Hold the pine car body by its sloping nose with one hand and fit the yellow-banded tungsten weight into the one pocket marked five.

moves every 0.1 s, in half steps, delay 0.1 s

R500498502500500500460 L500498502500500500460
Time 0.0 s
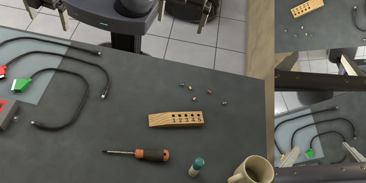C556 R434637408500600500591500459110e411561481 L534625397500600500409500541110e540555474

R504502501499500496460 L502504500500496500460
R515506497500500492460 L506514499500492500460
R532512492499498484460 L511534494500484500500
R552520486499498473460 L519554487500474500460
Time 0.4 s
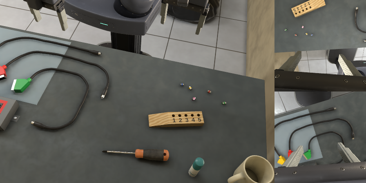C556 R437637407504600500591496460081e410561480 L535628396500600500407500537089e539555474

R565524482497498465460 L526570483500466500460
R569526479498498461460 L530576481498464500460
R573526480498496459463 L530578481498462500473
R573526480498498459500 L530578481500462500500
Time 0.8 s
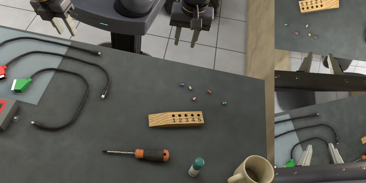C556 R450643403528596499588474461034e408564475 L540643392500600500401500514031e539556467

R573526480496498458500 L528578481500462500500
R573526480496498458500 L528580481500460498500
R573524480496498458500 L530580481498460498500
R571522479498498459500 L530576481498462500500
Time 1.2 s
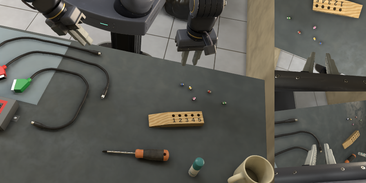C556 R465649398554584498578449464019e404571468 L546660388500600501401500486026e540559455

R573522480498496459500 L530576481498462500500
R571522479496496458500 L526572481500464500500
R563518482497498463500 L521556486500472500500
R550516485498500469500 L514538493498482500500
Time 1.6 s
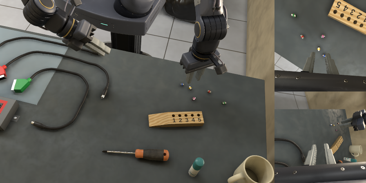C556 R480654393576565498561428467019e400582457 L552675383500600501408500460026e541564442

R532508492498500479500 L507520497498490500500
R513502498
hold
hold
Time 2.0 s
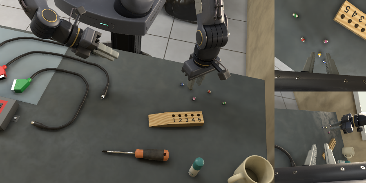C556 R486655391583555497552421467019e397590452 L554679382500600500411500454026e541567438

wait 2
R499498504
L499496504
R499498506
R499498504 L499496504
hold
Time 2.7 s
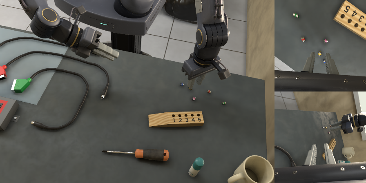C556 R486655391583555497552421467019e397590452 L554679382500600500411500455026e541567438

hold
L498508502
L500520502500498500500
L500532502
L500538502500498500500
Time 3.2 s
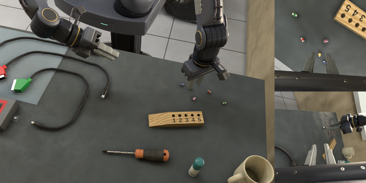C556 R486655391583555497552421467019e397590452 L554681382500600500411500454026e541567437

L499534504500498500500
L500526502
L500512502
hold
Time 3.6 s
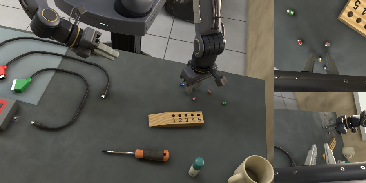C556 R486655391583555497552421467019e397590452 L554688382500600501412500453026e542571433

hold
hold
L498498502498500500474
hold
hold
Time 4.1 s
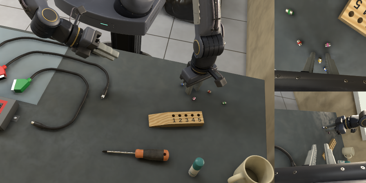C556 R486655391583555497552421467019e397590452 L554689382500600500412500453026e542571433

hold
hold
hold
hold
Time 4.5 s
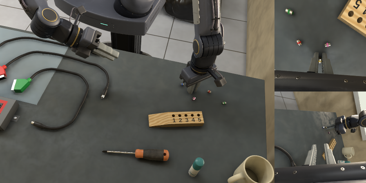C556 R486655391583555497552421467019e397590452 L554689382500600500412500453008e542571433

hold
R504500503498498498500 L497484504
R508502500499498494500 L495468507502502500500
R515504497500500490500 L484454507503504507500
R522506494499500485500 L471450504503508515500
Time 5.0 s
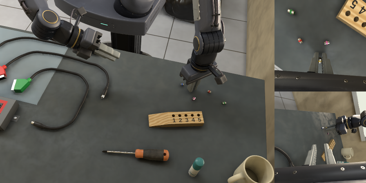C556 R487656391585553498550419468019e397591451 L553685383499600500411500454008e542569434

R532508492500498482500 L456456497504512523500
R538510491498498477500 L445468491504518529500
R541512488499498475500 L439476488506520534500
R541512488499500475500 L437478490506520534500
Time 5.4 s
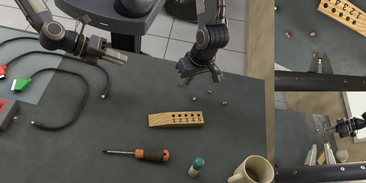C556 R495658389591541498539413469019e397600446 L544677382482598504408485463008e543568438

R543512488498500477500 L437476490506520534500
R545512490498500477500 L439478490506520534500
R549512491498498481500 L439476488506520534500
R551512492499498485500 L437476490508520534500
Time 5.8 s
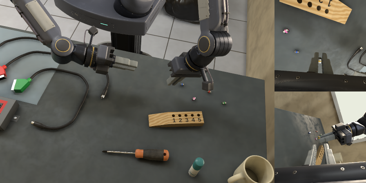C556 R504661386597526499524408470019e398613441 L531673379461591513410465475008e545571434

R548510495500500492500 L439476490506520534500
R539510498499500494500 L445478491506520532500
R529504500 L458482494503514525500
R518502500 L470486498503510517500
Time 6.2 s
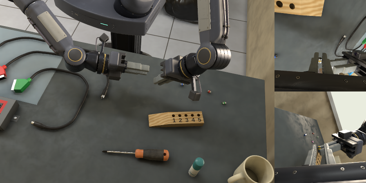C556 R513663384598520500519406471019e405622437 L519668377444579524417446485008e547577428

L484490501
R502500502 L493496503502502502500
L498498502
hold
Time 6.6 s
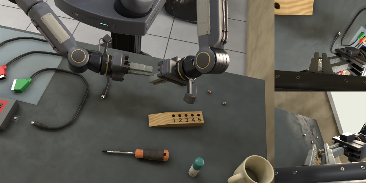C556 R515664384598520500519406471019e407623437 L516667377440576527420441487008e547579426

hold
R502500502
R504500499
R509504496
R513506494
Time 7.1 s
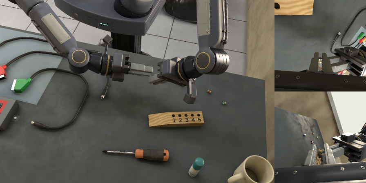C556 R516664383598520499519406471019e408623437 L516667376440576527420441487008e547579426

R511504496
R509502498
hold
hold
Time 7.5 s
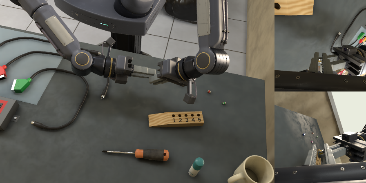C556 R518665382598520500519406471019e411625436 L516667376440576527420441487008e547579426

hold
hold
hold
R500498502500500500481
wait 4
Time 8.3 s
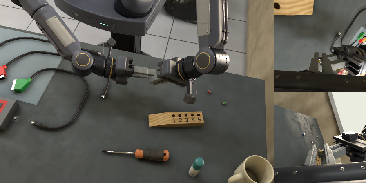C556 R518665382598520500519406471016e411625436 L516667376440576527420441487008e547579426

hold
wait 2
L500496502498500500512
hold
hold
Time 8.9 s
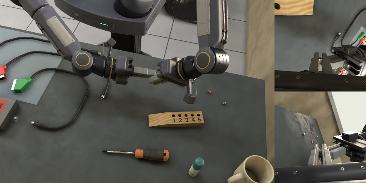C556 R518665382598519500518406471008e411625436 L516667376440576526420441488008e547579426

L500498502
hold
hold
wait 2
R493494507 L505492497500500500540
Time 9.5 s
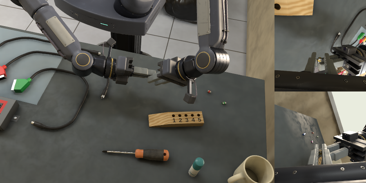C556 R518665382598520500519406471008e411625436 L516667376440576526420441488020e547579426

R484492509 L510486490500500500540
R473488513502502500500 L516482483498504500540
R469486514504504499500 L518482479496510499540
R470484508511506498500 L514488478493518496540
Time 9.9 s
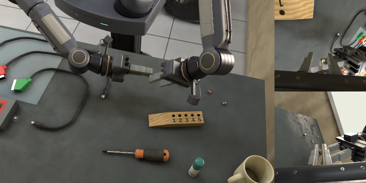C556 R515664383598520499519407469008e408623437 L519665373441576527420441490043e547579425

R475486503519508496500 L510498482487526495534
R482488497525512495500 L505506487483532493500
R489492492530516494500 L504510489483534493500
R492490488530516492500 L502512490483534493500
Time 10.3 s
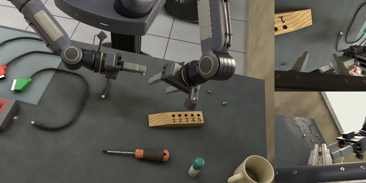C556 R510662383598517494513412455008e402621438 L521665369450581530417445511060e546582422

R492492488530516492500 L502512488483534493500
R492492488530516494500 L500514488481536492500
R492492488530516494500 L500512488481536492500
R492490488532518494500 L502512488481536492500
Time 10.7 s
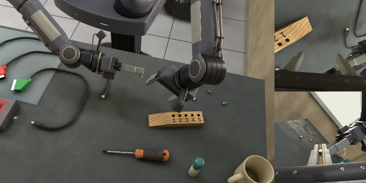C556 R509661380598514486502424436008e400621439 L521668366462587531421452538084e544583420

R492492488530516494500 L502512488483534493500
R492492488530516494500 L501512486483534493500
R491494486530516492500 L501512486483534493500
R492492488532518492500 L503512486481536494500
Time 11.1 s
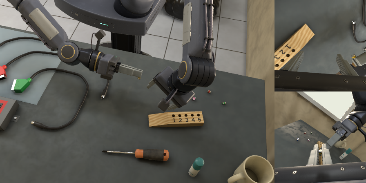C556 R507659377597514478490440421008e398620439 L522671363474592528432462562084e542584418

R492492490530516494500 L503510486481536494500
R492492488530516494500 L501510486481536492500
R490494488530516494500 L501510486483534493500
R492494488532516494500 L501512484483536493500
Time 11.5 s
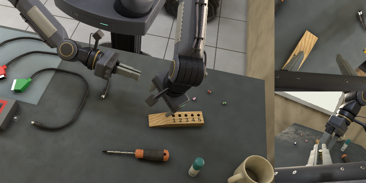C556 R506658374594514470477460411008e397618440 L522674360484596521449474582084e540583418

R492492488532516494500 L501512484481536492500
R492492488532516492500 L499512484481536492500e502500500
R490494490530518492500 L501510484481534492500
R492496490528516493500 L501510484483534493500
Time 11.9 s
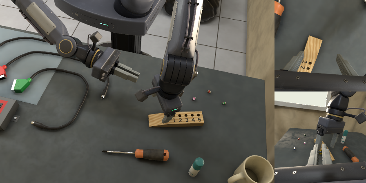C556 R504657371591517462465482408008e397615441 L523676356494599512471487595084e540583418

R491496492525514495500 L499508485483534493500
R493494495519510498500 L498506487485528495500
R496496497511506498500 L500504492489520496500
R498498500
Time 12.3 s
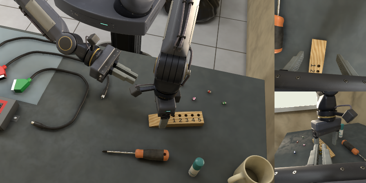C556 R502657369588521457457498410008e397612442 L523678352499600501492499600084e540582419

hold
R497498504500500500500 L500498502500500500500
R499498504
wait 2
L500502502
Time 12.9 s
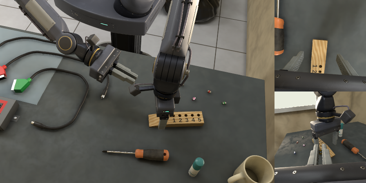C556 R502657369588521457456500410008e397612442 L523679352500600500495500600084e540582419

L500508502
L502520502
L502528500
L500532500
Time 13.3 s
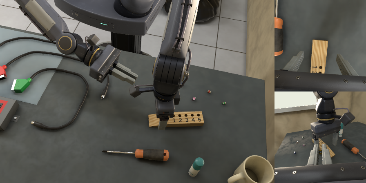C556 R502657369588521457456499410008e397612442 L523681352500600500495500600084e540583418

L498530500
L500522500
L500514502
L500504502
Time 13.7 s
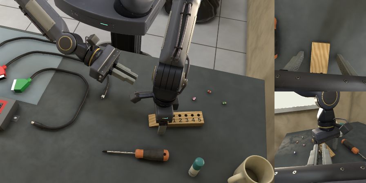C556 R502657369588521457456499410008e397612442 L523688351500600500495500600084e540586415

hold
hold
L500498502500502500460
L500498502500502500460
L500498502500500500460
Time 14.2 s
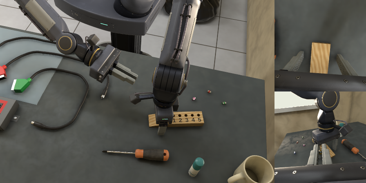C556 R502657369588521457456499410008e397612442 L523689351500600500495500600084e540587415

hold
L500498502498500500460
L500498502498500500460
L500496502500500500460
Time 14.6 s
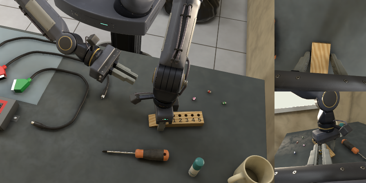C556 R502657369588521457456499410008e397612442 L523689351500600500496500600046e540587415

L499496504500500500460
L497498504500500500460
L498498502500500500490
L500498502500500500490
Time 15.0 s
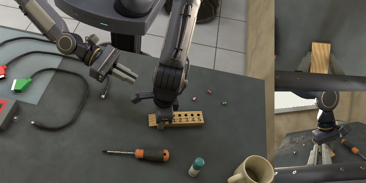C556 R502657369588521457456499410008e397612442 L523688351500600500496500600044e540586415

L500498502500500500490
hold
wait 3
L497486504
L495470507500498500500
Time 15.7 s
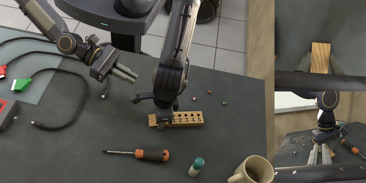C556 R502657369588521457456499410008e397612442 L523688351500600500496500600043e540586415

L487454506498492500500
L475452503500486500500
L460460494500476500500
R500498502 L449472488500468500500
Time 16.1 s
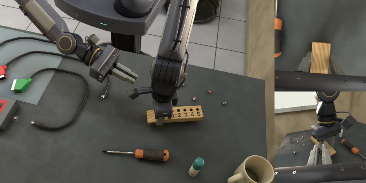C556 R502657369588521457456499410008e397612442 L521681352500600500490500600043e539583418

R502498500 L444482483500464498500
R504500501 L440486482500462500500
R511504498 L439486480500460500500
R517510495 L439486480500460500500
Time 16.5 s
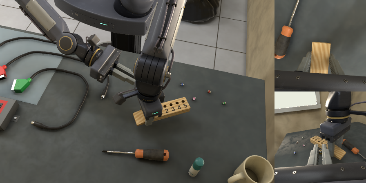C556 R503657369588521457456499410008e398612441 L509677348500600500466500594043e532582415

R522514492 L439486480498462500500
R522514492 L440488482498462500500
R520512492 L440486482500464500500
R517512495 L446488483500466500500
